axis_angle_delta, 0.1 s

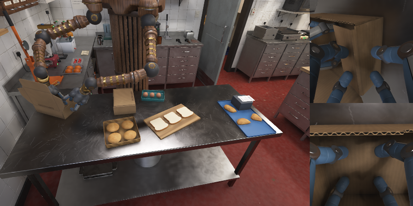R 673 -338 901, 1 1 -100, 74 67 1, 74, tips 0 -45 178, 46 -1 179, 1 48 179, -48 -1 179. L 676 -156 958, 5 -69 -72, -63 54 -56, 56, tips 0 37 179, 40 -5 179, 0 -38 179, -38 0 179. Base. Camera 1481 673 1723, -78 -19 -59, -26 96 4

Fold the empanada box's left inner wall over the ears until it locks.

right position: -0.3 -0.2 -2.0; rotation: -0.71 0.70 -0.11 0.6; gripper: 8.0; thumb: 0.0 -0.5 0.1; index: 0.0 -0.1 0.2; middle: -0.2 0.2 0.1; ring: -0.2 0.0 0.2
left position: 0.1 0.0 -0.3; rotation: 0.92 -0.39 -0.01 0.5; gripper: 5.6; index: -0.2 0.6 0.0; middle: 0.0 0.0 0.0; ring: 0.0 0.0 0.1
base: 0.0 0.0 0.0
